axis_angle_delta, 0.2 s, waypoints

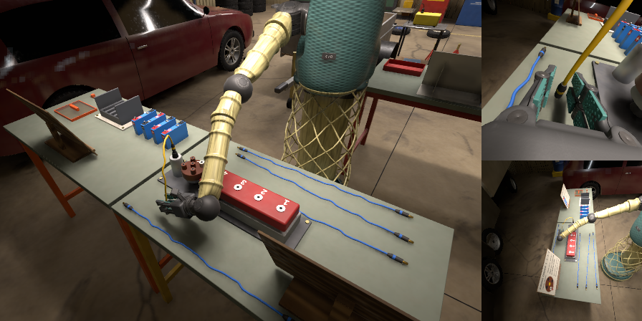R 954 -428 50, -14 -90 -40, -98 19 -8, 31. Camera 1478 140 815, -71 -33 -63, -40 92 -4

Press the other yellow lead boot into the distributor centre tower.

position: 0.0 -0.1 -0.1
